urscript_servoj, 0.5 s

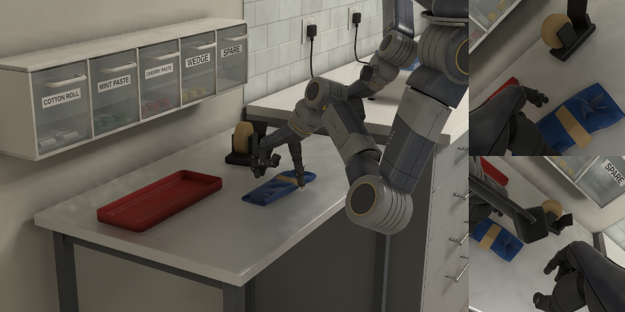R joints 15 107 -115 127 57 -80 127, 365 -61 963, 0 -1 -100, 99 -13 0, 19, tips 15 23 125, 15 71 126, 6 43 74, -10 40 66, -22 39 60. L joints 43 29 -77 111 8 -84 34, 462 93 892, 1 0 -100, -99 13 -1, 94, tips 15 7 124, 24 -101 126, 6 -102 126, -10 -40 66, -22 -39 60. Torso joints 603. Base. Camera -152 1496 1443, 44 -84 -31, -89 -46 -1
servoj([0.2577, 1.8736, -2.0029, 2.2150, 0.9912, -1.4043, 2.2250]) # right
rq_move(203) # right
set_thumb([0.015, 0.023, 0.125]) # right
set_index([0.015, 0.071, 0.126]) # right
set_middle([0.006, 0.043, 0.074]) # right
set_ring([-0.010, 0.040, 0.066]) # right
set_little([-0.022, 0.039, 0.060]) # right
servoj([0.7511, 0.4992, -1.3357, 1.9339, 0.1468, -1.4610, 0.5955]) # left
rq_move(6) # left
set_thumb([0.015, 0.007, 0.124]) # left
set_index([0.024, -0.101, 0.126]) # left
set_middle([0.006, -0.102, 0.126]) # left
set_ring([-0.010, -0.040, 0.066]) # left
set_little([-0.022, -0.039, 0.060]) # left
set_torso([0.603])
set_base([0.000, 0.000, 0.0000])

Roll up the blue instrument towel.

rq_move(205) # right
set_index([0.015, 0.071, 0.125]) # right
set_little([-0.021, 0.039, 0.059]) # right
servoj([0.7740, 0.4491, -1.3626, 1.9043, 0.0922, -1.4228, 0.6157]) # left
rq_move(63) # left
set_thumb([0.015, -0.004, 0.125]) # left
set_index([0.024, -0.090, 0.126]) # left
set_middle([0.006, -0.090, 0.126]) # left
set_ring([-0.010, -0.040, 0.065]) # left
